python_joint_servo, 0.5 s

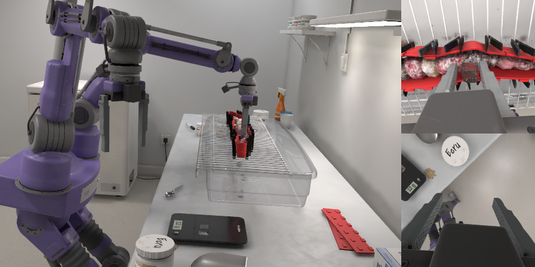R joints 56 2 87 8 85 -9, 232 -534 313, 0 0 -100, -74 -67 0, 80. L joints -2 27 90 0 81 2, 550 162 207, 0 0 -100, 0 -100 0, 35. Torso joints 262. Camera 412 -1460 561, -1 97 -23, 100 3 6
right.servo_j([0.981, 0.039, 1.520, 0.132, 1.483, -0.152])
right.gripper.move(0.080)
left.servo_j([-0.027, 0.468, 1.577, -0.009, 1.419, 0.031])
left.gripper.move(0.035)
torso.move(0.262)

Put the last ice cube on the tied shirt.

left.servo_j([-0.033, 0.455, 1.515, -0.010, 1.419, 0.038])
left.gripper.move(0.034)
